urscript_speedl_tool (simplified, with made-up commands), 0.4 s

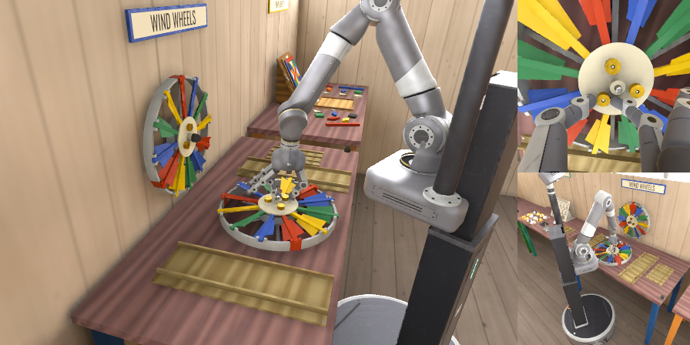R 107 637 1089, -2 100 0, -99 -2 10, 23, tips 0 -25 176, 30 124 158, 0 21 178, -30 125 157. Base. Camera 1520, 1 46 89, 100 -2 0

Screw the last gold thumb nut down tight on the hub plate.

speedl(in_tool([-0.001, 0.000, 0.000, 0.00, -0.03, 0.71]), a=5)
rq_move(250)
set_thumb([0.000, 0.067, -0.032])
set_index([0.000, -0.022, 0.019])
set_middle([0.000, -0.095, -0.055])
set_ring([0.000, -0.019, 0.015])
set_base([0.000, 0.000, 0.000])
